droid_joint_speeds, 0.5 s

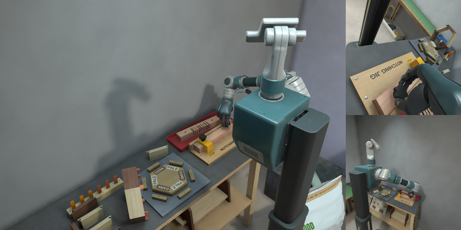R joints 50 54 -68 63 110 -84 -115, 477 -323 88, 0 0 -100, -41 91 0, 28, tips 15 24 124, 23 68 125, 6 67 125, -10 43 56, -22 42 51. Torso joints 812. Base. Camera -411 814 1186, 62 -52 -59, -67 -74 -5

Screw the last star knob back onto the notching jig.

[-0.38, 0.50, 0.05, 0.72, 0.09, 1.37, 1.55, 0.86, 0.000, 0.000, 0.000, 0.000, 0.000, 0.000, 0.000, 0.000, 0.000, 0.000, 0.000, 0.000, 0.000, 0.000, 0.000, -0.003, 0.000, 0.000, 0.000]
